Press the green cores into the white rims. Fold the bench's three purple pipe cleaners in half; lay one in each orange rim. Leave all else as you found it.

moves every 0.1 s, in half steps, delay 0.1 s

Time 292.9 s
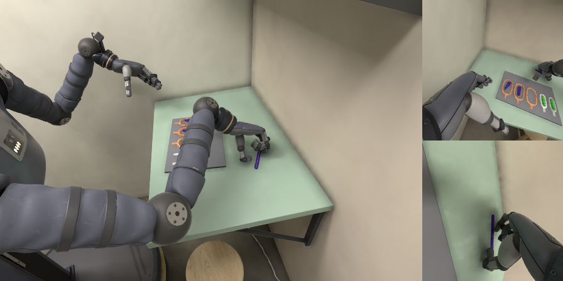C540 R521622375533579448585500553024t516519606i517574608m506543574r490540566l478539560e467593310 L429586437538572442422491438096t515512623i521394624m504394625r487393622l472396602e334606440

R456500497500476500500
R456500491500474500500
R460500483500474500500
R467500480500478500500
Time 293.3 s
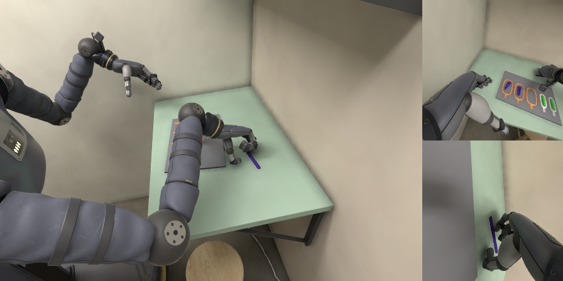C540 R512622374542579455574499568024t516519606i517574608m506543574r490540566l478539560e467596300 L429586437538572442422491438096t515512623i521394624m504394625r487393622l472396602e334606440

R475500484500484500500t501504500i500496500
R484494502499490498500t501510500i500495500
R489488521498496494500i500495500
R491486533499500492500t501503500i501495500
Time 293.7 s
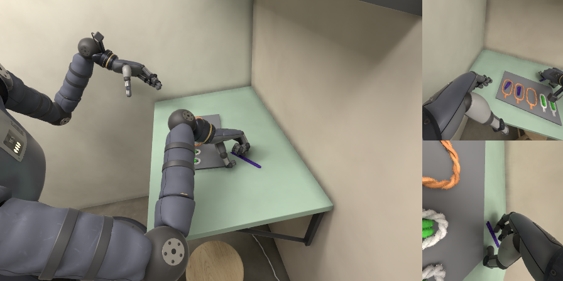C540 R508620375548577458568498574013t517528606i517569608m506543574r490540566l478539560e466597298 L429586437538572442422491438096t515512623i521394624m504394625r487393622l472396602e334605440

R493490533499502492500t500499500i500495500
R495494521t500499500i500497500
R498496507t500501500
Rt500500499i500498499r500500499l501500499
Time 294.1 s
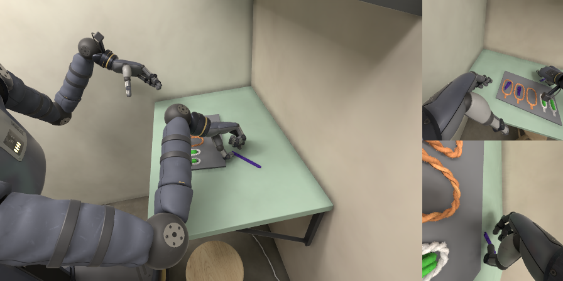C540 R507619379550575457568496573012t517527606i517566608m506543574r490540566l478539560e466597302 L429586437538572442422491438096t515512623i521394624m504394625r487393622l472396602e334605440

Rm500500498r500500498l501500498
Rt500501500m500501500r499500500l501500500
R499506498t500503499i500497499m500500499r500500499l500500499
R499512498t501506498i501495498m500500497r500500497l500500498
R499516498t501500501i500501501m500500501r500500501l500500501
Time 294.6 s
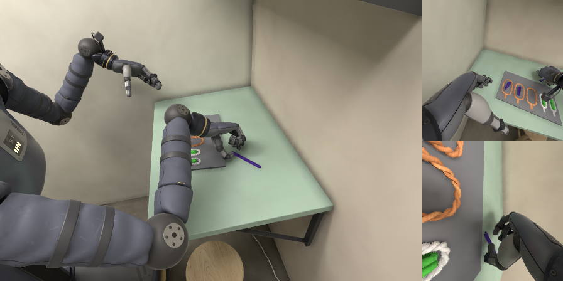C540 R507620378550575457568496573007t517530605i518562606m506543572r490540564l479539558e466597302 L429586437538572442422491438096t515512623i521394624m504394625r487393622l472396602e334605440

R500514500t500502501i500498501
R500510500t500502502i500497502l500500502
R498508501t500504500
Rt501504500i501495500
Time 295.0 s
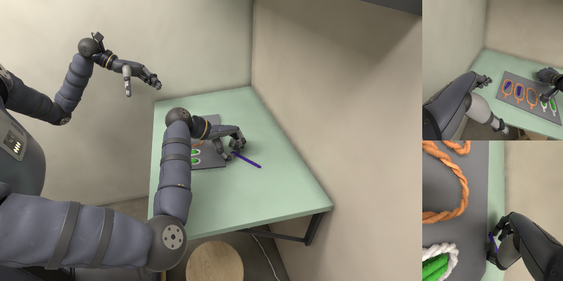C540 R507622379550575458568496573003t517533606i518560608m506543574r490540566l479539560e465598302 L429586437538572442422491438096t515512623i521394624m504394625r487393622l472396602e334605440

Ri501494500
R499506498500500500500
Rt500502500i500495500
Rt500502500i501494499
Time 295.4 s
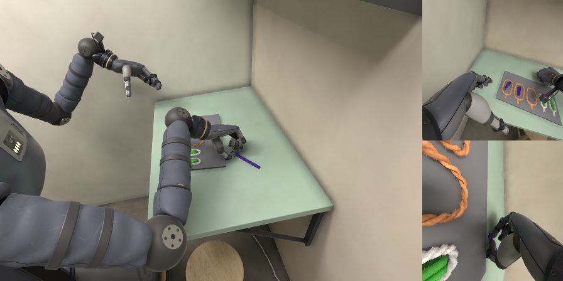C540 R507621379551576458568495573000t517536607i519556609m506543574r490540566l479539560e465598302 L429586437538572442422491438096t515512623i521394624m504394625r487393622l472396602e334606440

hold
Rt500503500i501494499
Rt500504500
Rt500500499i500498499
Rt500503498i501494497m500500499r500500499l500500499
Rt501507496i502491495m500500497r500500497l501500497
Rt501509496i502490495
R499506498m500500497r500500497l501501497
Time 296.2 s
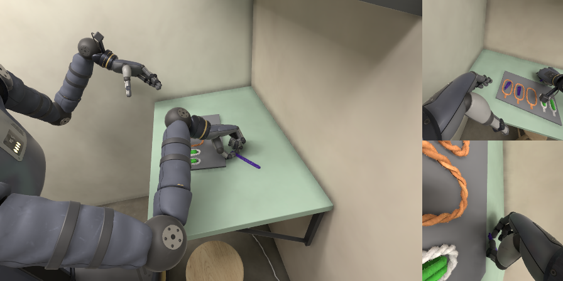C540 R507621379550576458568495573000t518537606i519556609m506543571r490540564l479539557e465598302 L429586437538572442422491438096t515512623i521394624m504394625r487393622l472396602e334606440

R499492498m500500497r500500497l501500497
R499476498501500502500m500500497r500500497l500500498
R502462499510500509500t501507496i502491495m500500497r500500497l500500498e511486496
R500460500518500519500t500505497i501494496m500500497r500500497l500500498e512486491
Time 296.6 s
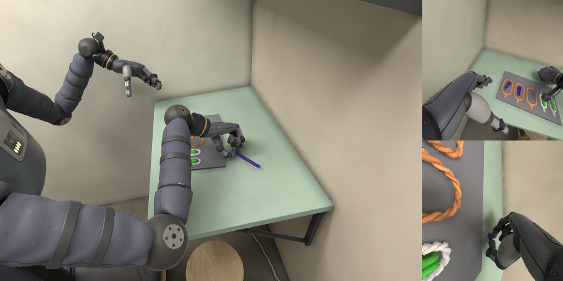C540 R507617379548578460568495573000t518536607i519555609m506544568r490540560l479540555e466596302 L429586437538572442422491438096t515512623i521394624m504394625r487393622l472396602e334605440

R501460502522500526500t500504498i500494497m500500497r500501498l500501498
R500464504525500527500
R500466506525500527500m500501499r500502499l500501499
R500466506525500527500
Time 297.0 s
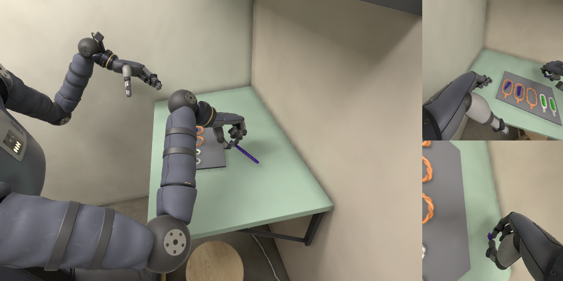C540 R506610380532591475569496572000t518536607i519555609m506544565r490541558l478541553e468595300 L429586437538572442422491438096t515512623i521394624m504394625r487393622l472396602e334605439

R501466508525500527500
R500466511526500529500
R499468513526498529500
R499468515525498527500
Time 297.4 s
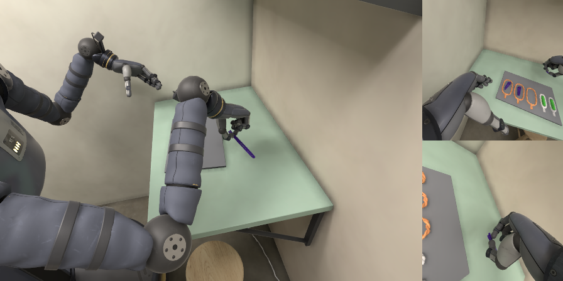C540 R506602384509599495569497572000t518536607i519555609m506544565r490542558l478541552e468595301 L429586437538572442422491438096t515512623i521394624m504394625r487393622l472396602e334605439

R500470517525500527500
R499472520525500527500
R498476522525500527500
R498478524525500527500
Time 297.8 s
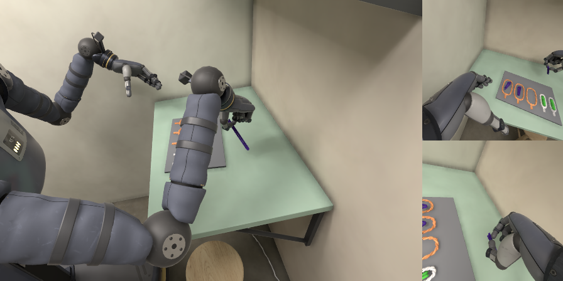C540 R504597389489598514570498572000t518536607i519555609m506544565r490542558l478541552e467595303 L429586437538572442422491438096t515512623i521394624m504394625r487393622l472396602e333605439

R497480527525500527500
R498486529525500527500
R497494531525500527500
R497504531525500527500e495506504
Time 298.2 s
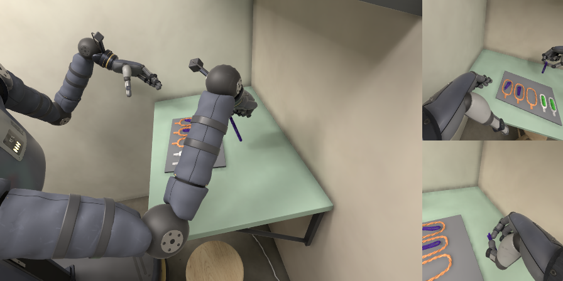C540 R503594396470590531570499571000t518536607i519554609m506544565r490542558l478541552e465596307 L429586437538572442422491438096t515512623i521394624m504394625r487393622l472396602e333605439

R497516527525500527500e498508488
R501526519524500525500t500505497e490516489
R500528511521500522500t500506497i501494496m500500499e483520495
R498522505517500517500t500505498i501495497
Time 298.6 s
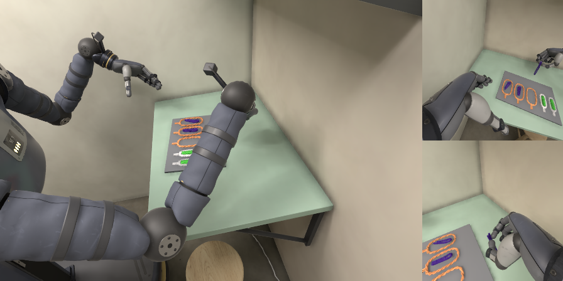C540 R502598400455577545570500571000t518536607i519554609m506544564r490542558l478541552e464598306 L429586437538572442422491438096t515512623i521394624m504394625r487393622l472396602e334605440

R498512501510500509500
Rm500500501
Rt500505497
R500500500
R502500499
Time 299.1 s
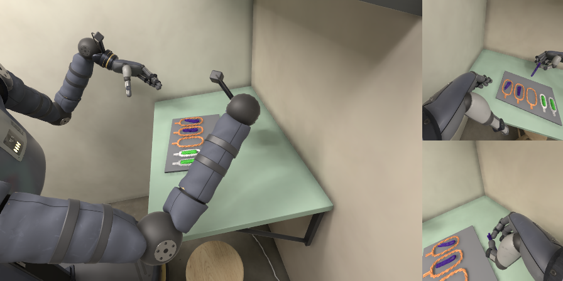C540 R502599400453575547570499571000t518536607i519554609m506544565r490542558l478541552e462600305 L429586437538572442422491438096t515512623i521394624m504394625r487393622l472396602e334605440

R508504493501500502500
R515510484501500504500
R520514480
R522512479500500500500
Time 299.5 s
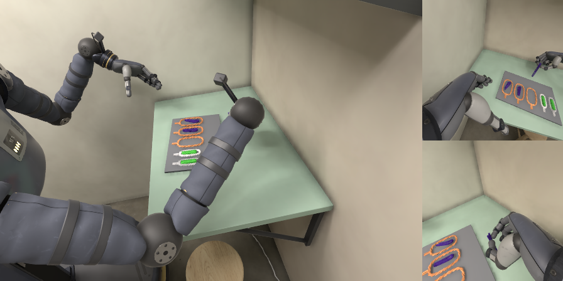C540 R505601398452574547570500571000t518536607i519554609m506544565r490542558l478541552e463600304 L429586437538572442422491438096t515512623i521394624m504394625r487393622l472396602e334605440

R525510476493500492500
R526510473484500485500
R517508483479500478500
R508506493476500475500
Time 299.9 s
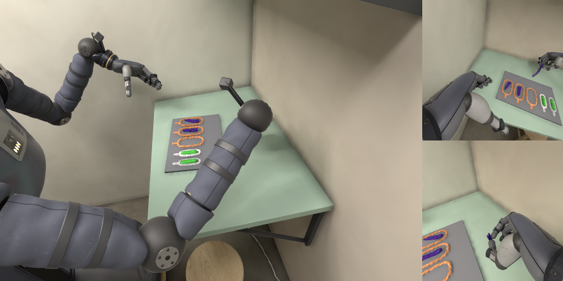C540 R510603393459582540570500571000t518536607i519554609m506544565r490542558l478541552e465598301 L429586437538572442422491438096t515512623i521394624m504394625r487393622l472396602e334605440

R501506497475500473500
R502506499475500473500
R500508500476500475500
R498508501476500475500
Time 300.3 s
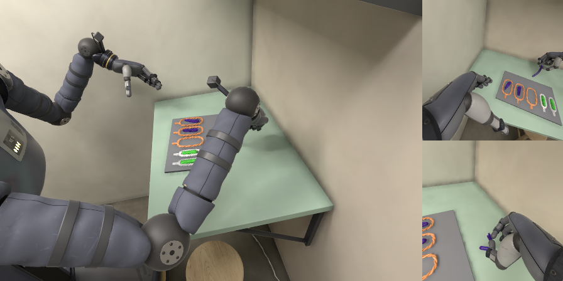C540 R511605392479595521570500571000t518536607i519554609m506544565r490542558l478541552e467595302 L429586437538572442422491438096t515512623i521394624m504394625r487393622l472396602e334605440

R498510501474500476500
R499510503476500475500
R499510503476500475500
R496512501476500475500
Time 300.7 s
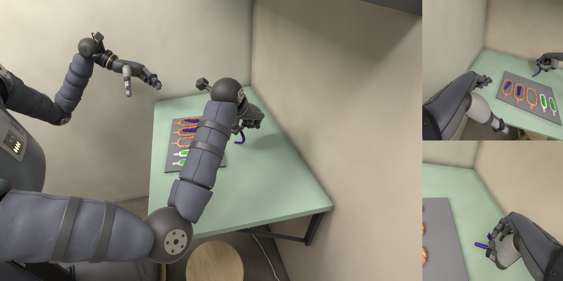C540 R512608391497600503570500571000t518536607i519554609m506544565r490542558l478541552e469593304 L429586437538572442422491438096t515512623i521394624m504394625r487393622l472396602e334605440

R496512501476500475500
R497510503476500475500
R499512503474500476500
R499514503474500476500
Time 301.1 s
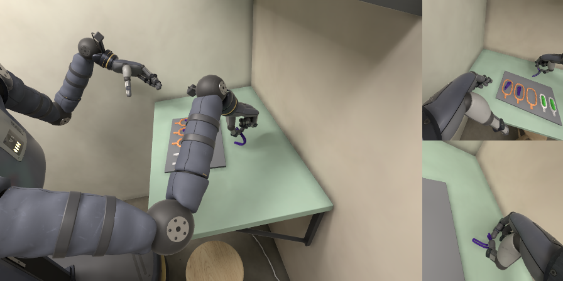C540 R512610391513598487570500571000t518536607i519554609m506544565r490542558l478541552e469591307 L429586437538572442422491438096t515512623i521394624m504394625r487393622l472396602e334605440

R498514501476500475500
R496514501476498475500
R496516501476500475500
R497516503476500475500
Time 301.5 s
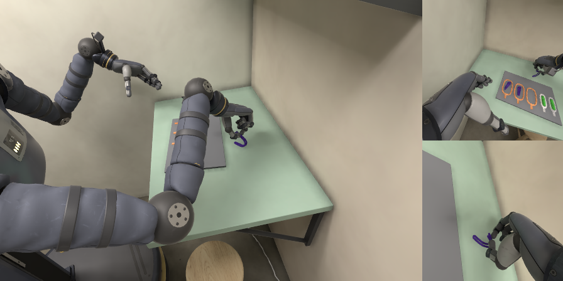C540 R512613391533589468570500571000t518536607i519554609m506544565r490542558l478541552e469590311 L429586437538572442422491438096t515512623i521394624m504394625r487393622l472396602e334605440

R497518503476500475500
R497518503476500475500
R498518501476500475500
R499516503476500477500
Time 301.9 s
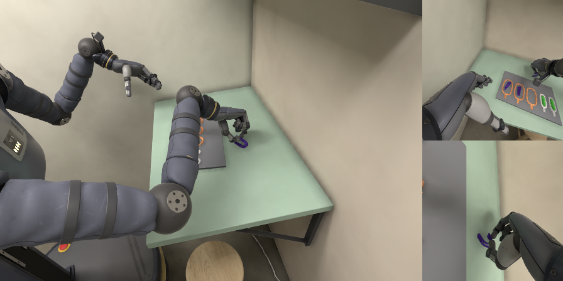C540 R512616391546576455570500571000t518536607i519554609m506544565r490542558l478541552e467589316 L429586437538572442422491438096t515512623i521394624m504394625r487393622l472396602e334605440

R504506505485500495500
R507496508497500514500
R512492510504500522500
R516496513505500524500
